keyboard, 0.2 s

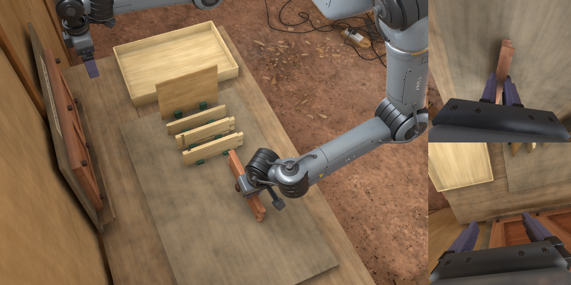R -371 903 877, 0 100 0, 37 0 -93, 94. L 99 1094 547, -7 99 16, -92 0 -39, 17. Base. Camera 1180, -1 84 55, 100 1 0

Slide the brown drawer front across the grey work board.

L> f2 x17
